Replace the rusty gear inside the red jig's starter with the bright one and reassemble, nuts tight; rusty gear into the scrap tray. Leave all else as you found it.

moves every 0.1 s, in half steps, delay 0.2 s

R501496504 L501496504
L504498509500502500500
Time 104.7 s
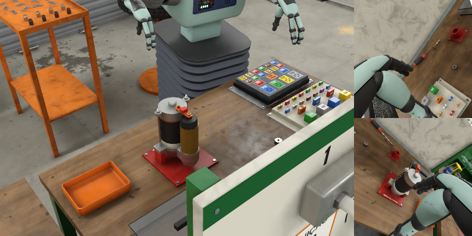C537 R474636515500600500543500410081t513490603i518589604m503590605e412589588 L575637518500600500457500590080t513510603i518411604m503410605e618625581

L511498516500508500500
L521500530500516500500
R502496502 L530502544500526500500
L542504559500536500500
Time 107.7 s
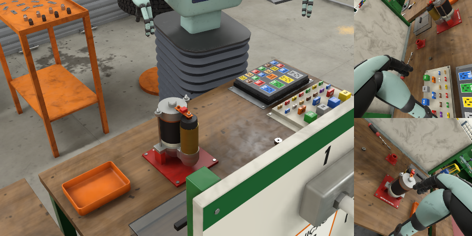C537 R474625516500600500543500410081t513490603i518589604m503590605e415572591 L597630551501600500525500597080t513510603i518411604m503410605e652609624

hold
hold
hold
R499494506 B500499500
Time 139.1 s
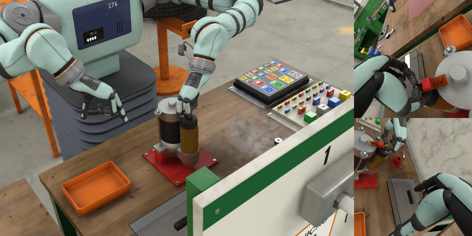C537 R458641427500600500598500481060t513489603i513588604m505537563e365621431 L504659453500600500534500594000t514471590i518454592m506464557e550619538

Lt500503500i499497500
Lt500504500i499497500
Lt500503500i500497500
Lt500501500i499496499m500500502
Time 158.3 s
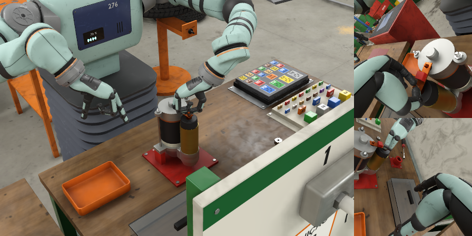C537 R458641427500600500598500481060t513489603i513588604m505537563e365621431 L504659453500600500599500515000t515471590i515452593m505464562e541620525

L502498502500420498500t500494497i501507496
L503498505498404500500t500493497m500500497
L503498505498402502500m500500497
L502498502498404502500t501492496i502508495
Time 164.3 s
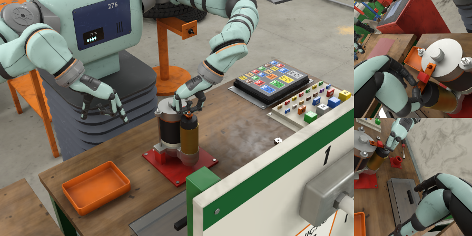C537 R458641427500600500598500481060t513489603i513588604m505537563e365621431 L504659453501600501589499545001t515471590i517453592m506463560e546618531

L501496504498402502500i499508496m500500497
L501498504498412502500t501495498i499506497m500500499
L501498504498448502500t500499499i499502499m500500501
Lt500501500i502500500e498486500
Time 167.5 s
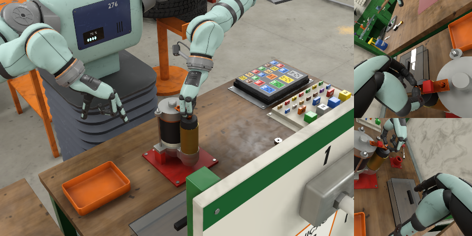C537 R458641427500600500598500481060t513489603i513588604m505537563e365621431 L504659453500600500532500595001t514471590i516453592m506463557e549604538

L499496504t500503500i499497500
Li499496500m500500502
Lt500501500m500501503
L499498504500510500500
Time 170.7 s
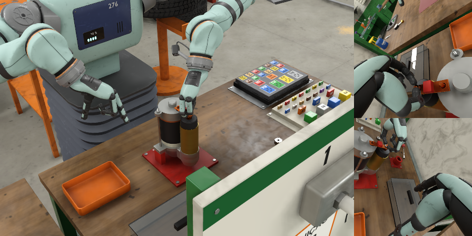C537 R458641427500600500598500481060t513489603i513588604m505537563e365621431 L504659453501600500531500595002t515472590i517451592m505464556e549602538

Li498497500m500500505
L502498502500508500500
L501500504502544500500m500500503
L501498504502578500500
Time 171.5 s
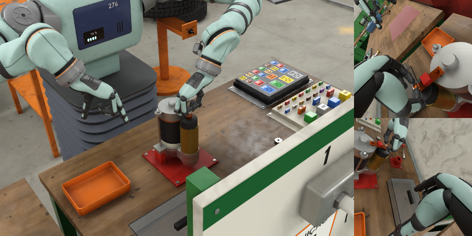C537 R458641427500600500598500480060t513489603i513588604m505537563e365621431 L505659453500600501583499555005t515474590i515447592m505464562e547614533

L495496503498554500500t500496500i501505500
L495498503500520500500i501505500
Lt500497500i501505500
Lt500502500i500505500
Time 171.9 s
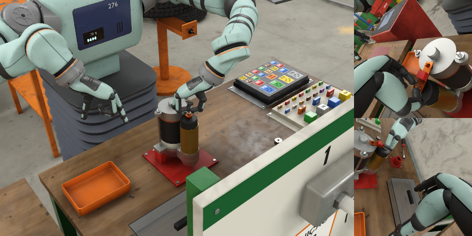C537 R457641427500600500598500481060t513489603i513588604m505537563e365621431 L504659453500600500599500515001t515471590i516451592m505463563e541617525

Li500503500
Lt500498499i500503498m500500499
L502498502500490498500t501494497i501505496m500500497
L504498503500456498500t501492496i501507495
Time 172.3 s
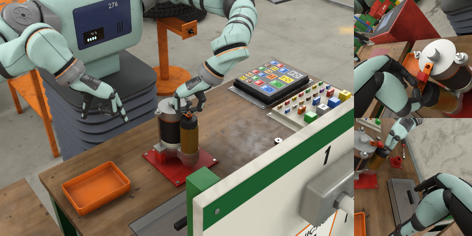C537 R457641427500600500598500480060t513489603i513588604m505537563e365621431 L504659453500600500599500515001t515472590i516454592m505463562e541617525

L504498503500420500500m500500497e539478552
L503498505498406500500t501492496m500500497
L503498505498404500500i502508496
L503496505498402502500m500500497
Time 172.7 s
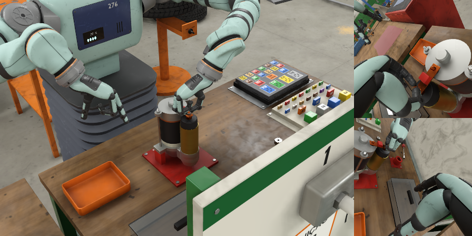C537 R458641427500600500598500481060t513489603i513588604m505537563e365621431 L504659453502600501579498561001t515471590i515453592m505463559e547612534

L503496505498412502500t500494498i501506497m500500499
L501496504498448502500t500499499i499502499m500500501
Lt500501500i499499500
Lt500502500i499498500
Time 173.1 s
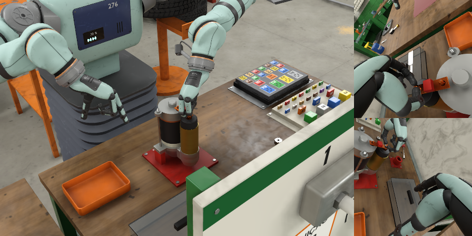C537 R458641427500600500598500481060t513489603i513588604m505537563e365621431 L504659453501600500532500595001t515471590i516453592m506463557e548600538

Lt500503500i499497500
Lt500504500i499496500
Lt500502500i499495499m500500502
hold
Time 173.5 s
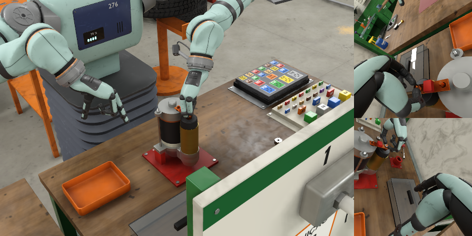C537 R458641427500600500598500481060t513489603i513588604m505537563e365621431 L505659453501600500531500595004t515474590i515450592m506463558e548600538

L497498504500508500500i500498500
L499498504500544500500m500500503
L501498504502580500500
L503498505500594500500
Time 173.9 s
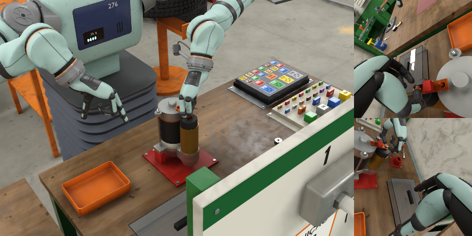C537 R457641427500600500598500481060t513489603i513588604m505537563e365621431 L504659453501600500545499589007t515475590i515447592m506463560e549602538

L500498502500598502500
L498498502500598502500
L495496503500588500500t500497500i500504500
L495496503500552500500t500495500i500505500
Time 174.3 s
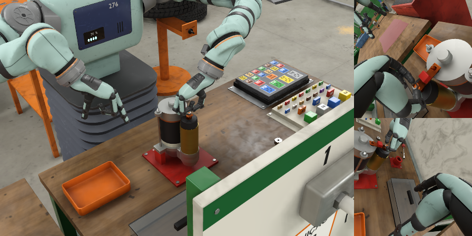C537 R458641427500600500598500480060t513489603i513588604m505537563e365621431 L505659453500600500593500538007t515475590i515447592m506463562e545615530

Li501505500
Li501505500
L501498506i501505500
Lt500503500i500502499
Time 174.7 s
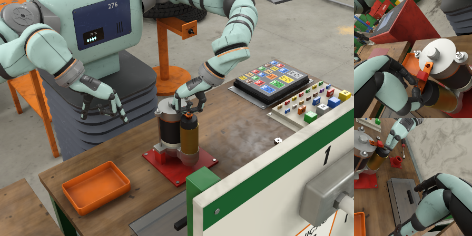C537 R458641427500600500598500481060t513489603i513588604m505537563e365621431 L504659453500600500599500515001t515471590i516452592m506463562e541616525

Lt500500499i500503498m500500499
Lt501496497i501506496m500500497
Lt501493497i501507496
Lt501494497m500500497
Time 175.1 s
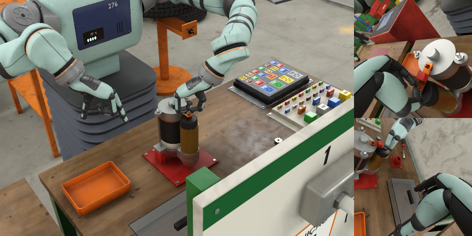C537 R457641427500600500598500480060t513489603i513588604m505537563e365621431 L504659453500600500599500516001t515471590i515453592m506463561e541616525

L504498503498492500500t501493497i502509496m500500497
L502498502498456498500
L502498502500420498500m500500497e536476548
L504498503500404500500
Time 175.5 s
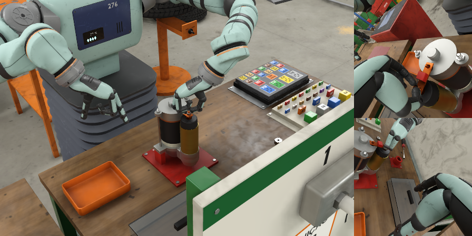C537 R457641427500600500598500481060t513489603i513588604m505537563e365621431 L504659453501600500596499529001t515471590i517453592m506463558e544616528

L503498505498402502500
L503498505498402502500m500500498
L501498504498412502500t501495497i500506496
L501498504498448502500t500498499i499502499m499500500
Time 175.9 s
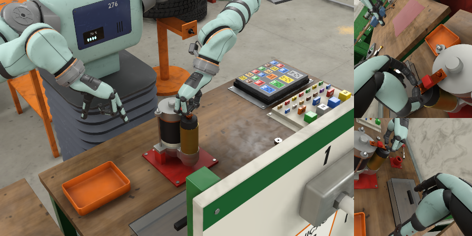C537 R458641427500600500598500480060t513489603i513588604m505537563e365621431 L504659453501600501552499585000t515471590i517454592m506463556e549604537

Lt500501500i500499500m500500501
Lt500502500i500498500
Lt500503500i500497500
Lt500503500i500497500
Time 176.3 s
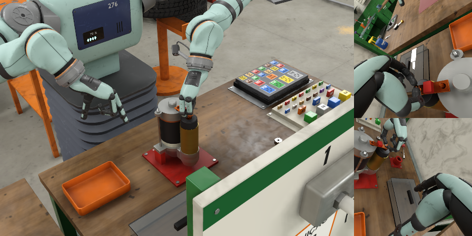C537 R458641427500600500598500481060t513489603i513588604m505537563e365621431 L504659453500600500531500595001t515472590i517453592m505463555e548599537

Lt500503500i500496500
Lt500501500i499495500m500500503
Lm500500505
Li498498500
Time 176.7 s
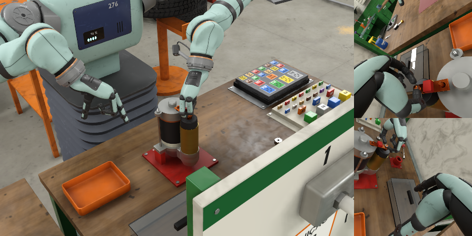C537 R458641427500600500598500481060t513489603i513588604m505537563e365621431 L505659453500600500532500595007t515475590i517448592m506463556e548599538

L499496504500508500500m500500504
L501498504500544500500
L501498504500578500500
L501498504500594500500
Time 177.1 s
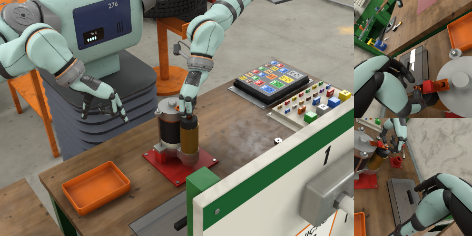C537 R458641427500600500598500481060t513489603i513588604m505537563e365621431 L504659453501600500545499589007t515475590i515446592m506463561e549601538

L499498504500598500500
L498498502500598500500
L496498501500588500500t500497501i500504500
L495496503500552500500t500495501i500505500
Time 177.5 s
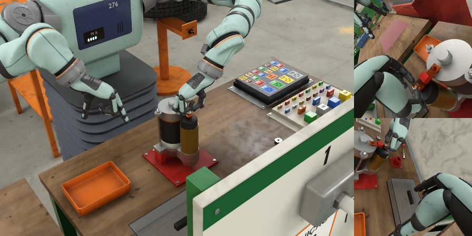C537 R458641427500600500598500480060t513489603i513588604m505537563e365621431 L505659453501600500593499538007t515475590i515446592m506463562e545614530

L497496504500518500500t500496500i500505500
Lt500497500i501505500
Lt500498500i501505500
Lt500498500i500503500
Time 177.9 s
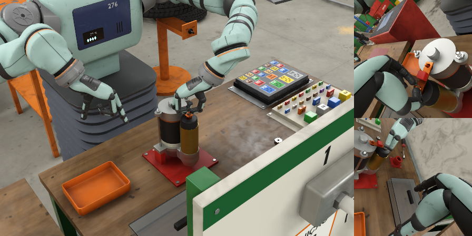C537 R458641427500600500598500481060t513489603i513588604m505537563e365621431 L504659453500600500599500515001t515471591i515452592m506463562e541616525

Lt500501500i500502499
Lt500498498i500504497
Lt501495497i502507496m500500497
Lt501493496i502509495
L501498504500490500500i502508495
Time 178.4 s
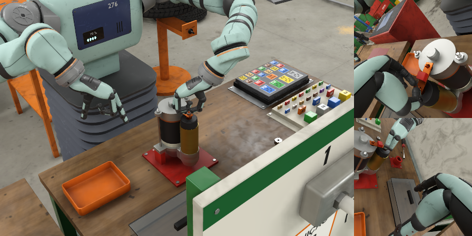C537 R457641427500600500598500480060t513489603i513588604m505537563e365621431 L504659453500600500599500515000t515471591i515452592m506463561e541616525

L501498504500456500500t501492496i501509495m500500497e523486529
L501498504500420500500
L503498505498406500500m500500497
L503498505498402500500m500500497
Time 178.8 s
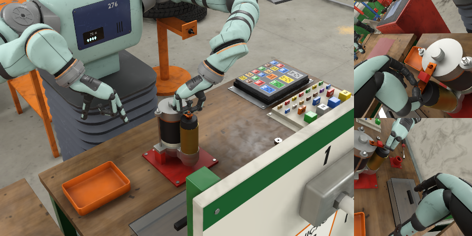C537 R458641427500600500598500481060t513489603i513588604m505537563e365621431 L504659453501600501589499545000t515471591i516453592m506463558e546612531

L502498502498402500500
L502498502498412502500t501494497i501506497
L501498504497448504500t500498499i500502499m500500501
Lt500501500i500499500
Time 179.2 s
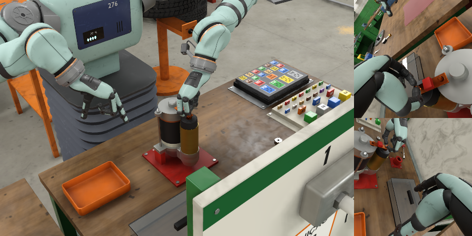C537 R458641427500600500598500480060t513489603i513588604m505537563e365621431 L504659453501600500538499592000t515471591i516453592m506463555e548598537

Lt500502500i500498500
Lt500503500i500497500m500500501
Lt500503500i500497500
Lt500503500i499495500m500500501
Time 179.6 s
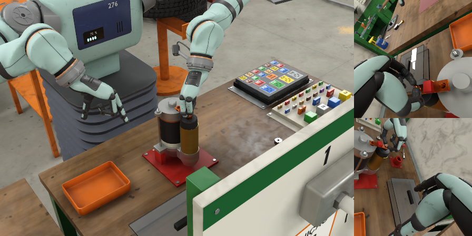C537 R458641427500600500598500481060t513489603i513588604m505537563e365621431 L505659453500600500531500595003t515472590i516451592m506463556e547597537

Lt500501500m500500503
L500496502m500500504
Lm500500504
L499496504500508500500m500500503
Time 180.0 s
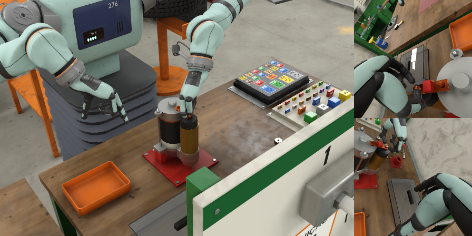C537 R458641427500600500598500481060t513489603i513588604m505537563e365621431 L504659453500600500531500595007t514474590i515447592m506463559e547597537

L499498504500544498500
L501498504500578498500
L501498504502592500500m500500501
L501498504500596502500
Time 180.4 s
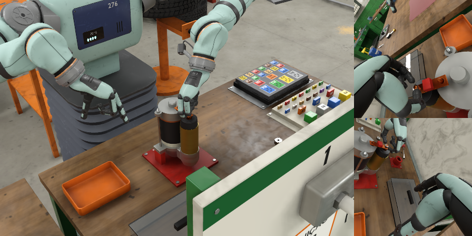C537 R458641427500600500598500480060t513489603i513588604m505537563e365621431 L504659453501600500559499581007t514474590i515446592m506463561e548603537

L500498502500596502500
L496498501500586500500t500498500i500504499
L493496503500554500500t500496500i500506499
L495496503500522500500
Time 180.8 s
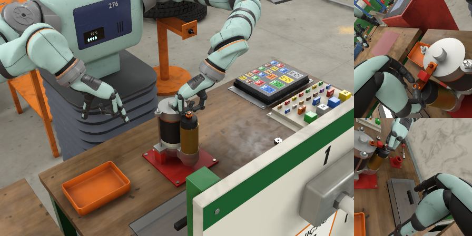C537 R458641427500600500598500481060t513489603i513588604m505537563e365621431 L505659453500600500597500525006t514474590i515447592m506463562e543614527

Li501505500
Lt500498500i500505500
Lt500503500
Lt500500499i500502499
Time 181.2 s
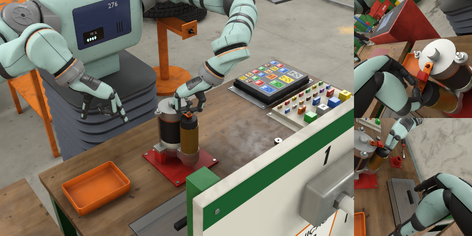C537 R458641427500600500598500481060t513489603i513588604m505537563e365621431 L504658453500600500599500515001t514471591i515452592m506463562e541615525

L502498502500490498500t501497498i501504497m500500498
L504498503500454498500t501493497i501506496m500500497
L504498503498420500500t501493497i501507496
L503498505498406500500t501492497i502508496m500500497
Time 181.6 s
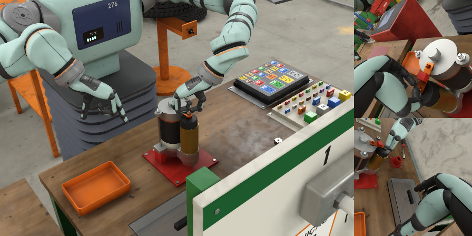C537 R457641427500600500598500481060t513489603i513588604m505537563e365621431 L504659453501600501595499530001t515472590i515453592m506463561e543614528

L503498505498402502500m500500497
L501498504498402502500
L499498506498412502500t500495498i500506497
L499498506498448502500t500499499i499502499m500500501
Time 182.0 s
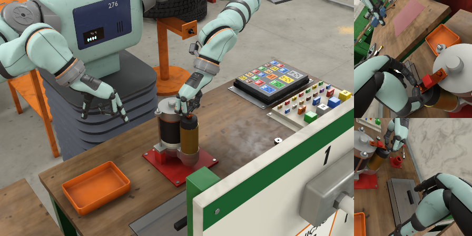C537 R458641427500600500598500481060t513489603i513588604m505537563e365621431 L505659453501600500552499585000t515471590i517453592m506463557e548603537

Lt500501500i499499500
Lt501502500i500498500
Lt501503500i500497500m500500501
Lt500503500i499497500
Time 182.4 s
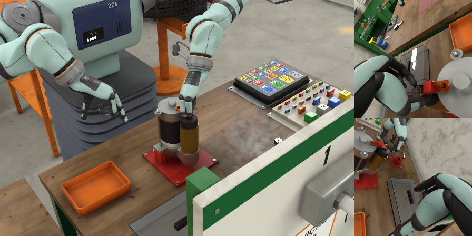C537 R458641427500600500598500481060t513489603i513588604m505537563e365621431 L504659453501600500532500595001t515472590i516452592m506463558e548598538

Lt500503500i499495500m500500502
Lt500501500m500500503
hold
L500496502
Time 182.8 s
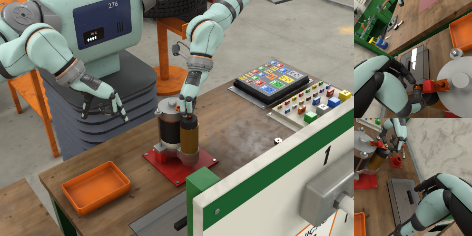C537 R458641427500600500598500481060t513489603i513588604m505537563e365621431 L504659453501600500532500595007t515475590i515448592m506463560e548598538

L500496502500508500500m499500501
L501498504502544500500
L501498506502578500500
L501498504500594500500m500500501
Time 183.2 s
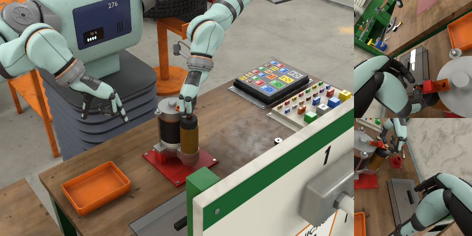C537 R458641427500600500598500481060t513489603i513588604m505537563e365621431 L504659453501600501545499589007t515475590i515446592m505463562e548600537

L500498502500596500500
L498498502500598502500
L495496503500590502500t500497500i500504499
L495496503500554500500t500496500i500505499
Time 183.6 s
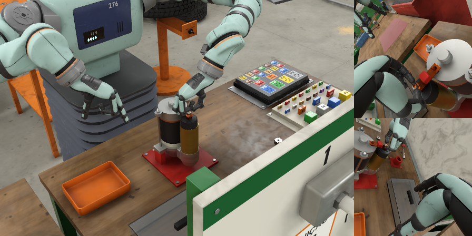C537 R458641427500600500598500480060t513489603i513588604m505537563e365621431 L505659453500600500592500538007t515475590i515446592m505463562e545614530

Li500505500
Li500505500
Lt499498500i500505500
Lt500498500i501505500
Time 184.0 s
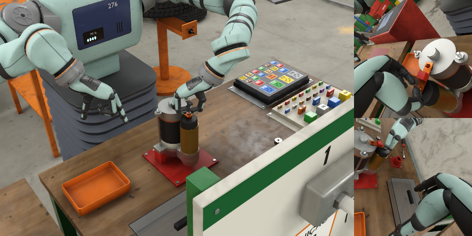C537 R457641427500600500598500481060t513489603i513588604m505537563e365621431 L504659453500600500599500515001t515471590i515451592m505463562e541615525

Lt500497500i500500499
Lt500499499i501503498
Lt500496497i501506496m500500498
Lt501493496i502509495m500500497
L501498504498492500500
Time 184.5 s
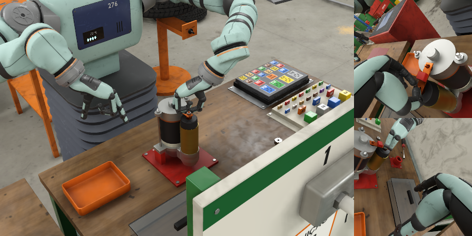C537 R458641427500600500598500480060t513489603i513588604m505537563e365621431 L504658453500600500599500515000t515470591i516452592m505463562e541615525

L502498502498456500500m500500497
L501498504500420500500m500500497e537474550
L501498504500404500500i500508496
L501498504498402500500t501492496m500500497
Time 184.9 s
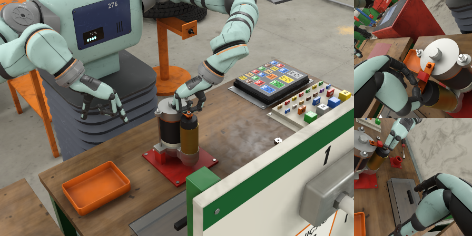C537 R458641427500600500598500481060t513489603i513588604m505537563e365621431 L504659453501600500593499537000t515471590i517453592m505463559e546612531

L501498504498404502500
L502498502498414502500t501494497i500506497
L502498502498448502500t500498499i500502499m500500501
L501498504498482502500t500501500i500499500
